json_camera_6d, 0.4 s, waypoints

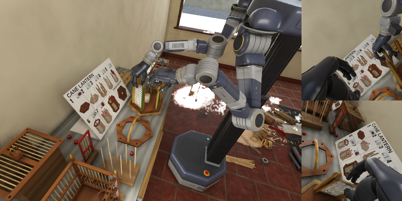R -71 -94 926, -11 75 66, -83 29 -47, 19, tips 15 29 124, 24 62 126, 7 63 125, -10 41 60, -22 40 54. L 24 -60 686, -39 56 73, 78 63 -6, 31, tips 15 -24 124, 24 -70 126, 6 -70 125, -10 -40 66, -21 -39 59. Base. Camera 735, 9 -75 -65
{"right": {"position": [-0.071, -0.094, 0.926], "rotation": [0.541, 0.599, -0.590, -0.834, 0.292, -0.469], "gripper": 0.019, "thumb": [0.015, 0.029, 0.124], "index": [0.024, 0.062, 0.126], "middle": [0.007, 0.063, 0.125], "ring": [-0.010, 0.041, 0.060], "little": [-0.022, 0.040, 0.054]}, "left": {"position": [0.024, -0.060, 0.686], "rotation": [0.492, -0.548, 0.677, 0.778, 0.625, -0.059], "gripper": 0.031, "thumb": [0.015, -0.024, 0.124], "index": [0.024, -0.070, 0.126], "middle": [0.006, -0.070, 0.125], "ring": [-0.010, -0.040, 0.066], "little": [-0.021, -0.039, 0.059]}, "base": [0.000, 0.000, 0.000]}

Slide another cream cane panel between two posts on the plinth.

{"right": {"position": [-0.068, -0.111, 0.910], "rotation": [0.541, 0.599, -0.590, -0.834, 0.292, -0.469], "gripper": 0.019, "thumb": [0.015, 0.030, 0.124], "index": [0.024, 0.064, 0.125], "middle": [0.007, 0.064, 0.125], "ring": [-0.010, 0.041, 0.065], "little": [-0.021, 0.039, 0.059]}, "left": {"position": [0.024, -0.060, 0.686], "rotation": [0.492, -0.548, 0.677, 0.778, 0.625, -0.059], "gripper": 0.031, "thumb": [0.015, -0.024, 0.124], "index": [0.024, -0.069, 0.126], "middle": [0.006, -0.070, 0.125], "ring": [-0.010, -0.041, 0.066], "little": [-0.021, -0.039, 0.059]}, "base": [0.000, 0.000, 0.000]}
